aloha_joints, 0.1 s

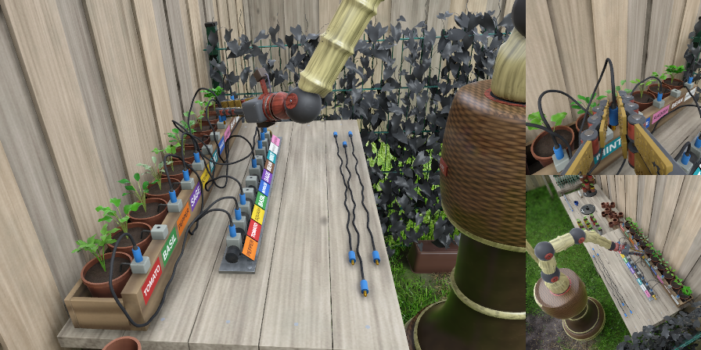R joints -13 15 75 59 -119 59 -29, 772 -41 229, 78 -59 -21, -60 -80 2, 12. Torso joints 313. Base. Camera 524 1026 579, 13 -88 -45, -99 -11 -7
[-0.229, 0.260, 1.303, 1.021, -2.081, 1.037, -0.508, 0.09, 0.313, 0.000, 0.000, 0.000]

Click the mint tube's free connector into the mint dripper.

[-0.173, 0.384, 1.361, 0.921, -2.280, 1.134, -0.374, 0.00, 0.313, 0.000, 0.000, 0.000]
